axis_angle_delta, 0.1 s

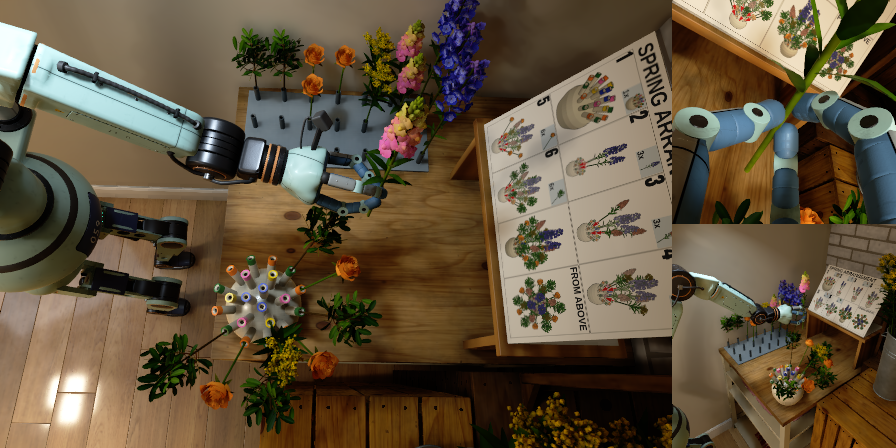R 675 -56 330, 96 -14 -22, -12 -99 10, 9, tips 0 -8 144, 12 7 147, -13 9 148. Base. Camera 589 -324 955, 4 32 -95, 100 1 4

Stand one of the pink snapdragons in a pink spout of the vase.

position: -2.6 -4.2 0.2; rotation: -0.19 0.51 -0.84 5.4; gripper: 0.0; thumb: 0.0 0.9 -0.6; index: -0.3 -0.7 -0.3; middle: 0.1 -0.7 -0.2
base: 0.0 0.0 0.0
